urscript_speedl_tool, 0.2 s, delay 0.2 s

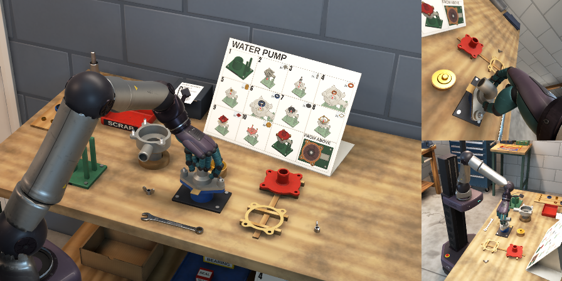R -4 1094 1495, 0 100 0, 93 0 -38, 44, tips 15 18 124, 24 76 125, 6 77 125, -10 40 66, -21 39 60. Base. Camera 1187, 1 56 83, 100 -2 0

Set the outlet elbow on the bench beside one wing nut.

speedl(in_tool([0.000, 0.000, 0.000, 0.00, 0.00, 0.00]), a=5)
rq_move(168)
set_thumb([0.000, 0.006, 0.000])
set_index([0.000, -0.010, 0.000])
set_middle([0.000, -0.010, 0.000])
set_ring([0.000, 0.000, 0.000])
set_little([0.000, 0.000, 0.000])
set_base([0.000, 0.000, 0.00])
